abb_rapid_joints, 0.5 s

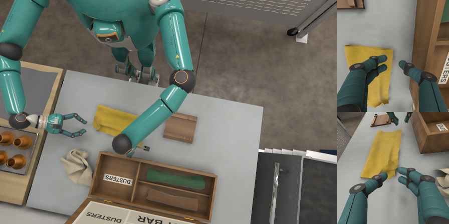R joints 73 42 -52 64 118 -71 24, 561 -54 916, -11 77 -63, 99 5 -12, 22, tips 0 -20 146, 12 19 147, -12 19 147. L joints 94 48 -82 67 -85 81 33, 593 207 913, 1 1 -100, 100 -9 1, 25, tips 0 22 146, 12 -20 147, -12 -20 146. Torso joints 469. Base. Camera 558 356 1804, -16 -3 -99, -20 98 0
T_ROB_R: MoveAbsJ [72.6,41.7,-52.2,63.6,118.2,-71.5,23.8], vmax, fine, tool0;
T_ROB_R: g_MoveTo 21.9;
T_ROB_R: Set_thumb [0.0,-20.2,145.6];
T_ROB_R: Set_index [11.5,18.8,146.7];
T_ROB_R: Set_middle [-11.5,19.0,146.6];
T_ROB_L: MoveAbsJ [94.4,48.2,-81.6,66.7,-84.9,81.5,33.0], vmax, fine, tool0;
T_ROB_L: g_MoveTo 24.9;
T_ROB_L: Set_thumb [0.0,21.7,145.7];
T_ROB_L: Set_index [11.5,-20.5,146.8];
T_ROB_L: Set_middle [-11.5,-20.1,146.5];
Set_torso [468.9];
Set_base [0.0,0.0,0.0];

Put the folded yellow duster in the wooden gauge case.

T_ROB_R: MoveAbsJ [72.7,42.3,-52.0,64.5,118.3,-71.9,24.6], vmax, fine, tool0;
T_ROB_R: g_MoveTo 22.1;
T_ROB_R: Set_thumb [0.0,-20.5,145.7];
T_ROB_R: Set_index [11.5,19.4,146.3];
T_ROB_R: Set_middle [-11.5,18.6,147.1];
T_ROB_L: MoveAbsJ [94.8,48.5,-81.3,66.8,-84.3,82.3,32.8], vmax, fine, tool0;
T_ROB_L: g_MoveTo 24.8;
T_ROB_L: Set_thumb [0.0,21.5,145.7];
T_ROB_L: Set_index [11.5,-20.4,146.8];
T_ROB_L: Set_middle [-11.5,-19.8,146.4];
Set_base [0.0,0.1,0.0];
